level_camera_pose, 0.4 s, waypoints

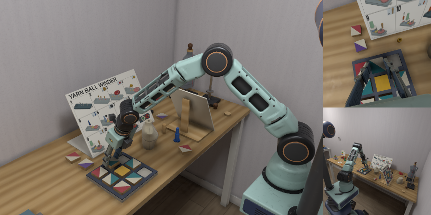R -182 769 975, -30 92 24, 63 0 78, 47. Base. Camera 832, 1 48 88, 100 -3 0
R454692494470592524563500578047 B500500500

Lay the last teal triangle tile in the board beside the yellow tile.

R454696494470592524563500578037
